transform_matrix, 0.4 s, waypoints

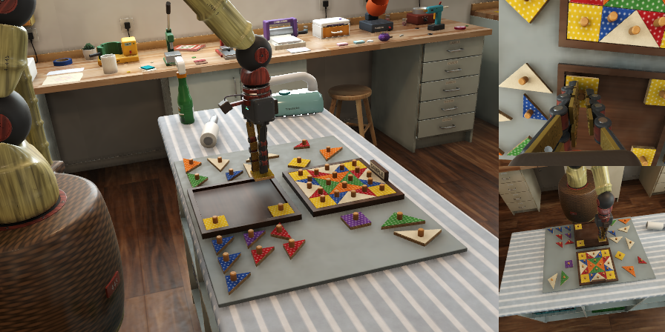R 481 325 75, 1 -1 -100, 53 -85 1, 8. Base. Camera 684 -797 597, -19 89 -42, 98 17 -7
matrix: 0.845 0.534 0.006 0.481 0.534 -0.845 -0.009 0.325 0.001 0.011 -1.000 0.075; gripper: 0.008
base: 0.000 0.000 0.000

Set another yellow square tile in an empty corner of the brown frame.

matrix: 0.845 0.534 0.004 0.480 0.534 -0.845 -0.005 0.327 0.000 0.006 -1.000 0.073; gripper: 0.000
